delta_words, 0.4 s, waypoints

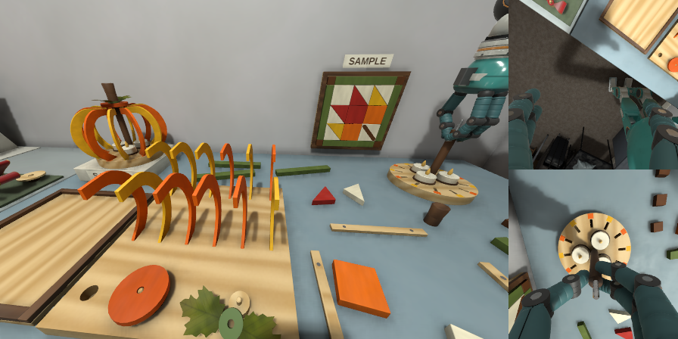R 460 116 384, 1 100 0, -9 0 -100, 5, tips 0 -12 144, 12 11 146, -12 9 145. L -417 -82 -76, 0 100 0, 90 0 43, 126, tips 0 75 145, 12 -74 147, -12 -74 147. Base. Head -25 29. Camera 234, 0 48 88, 100 0 0

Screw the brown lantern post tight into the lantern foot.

R right 2 down 2 near 2 cw 40 close 5t500517491i500486494m500489495 L right 0 B500500500
